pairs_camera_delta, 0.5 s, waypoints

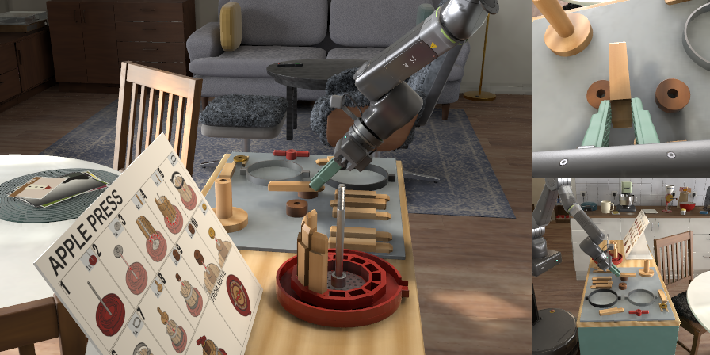R 104 8 1342, -67 68 31, 17 -27 95, 23. Base. Camera 561, -1 -93 -36

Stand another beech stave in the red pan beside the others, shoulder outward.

position x=-11 y=-6 z=-84 rotation rx=-26.5 ry=+14.7 rz=-14.1 grip=-23 | base forward=+0 left=+0 turn_left=+0.0
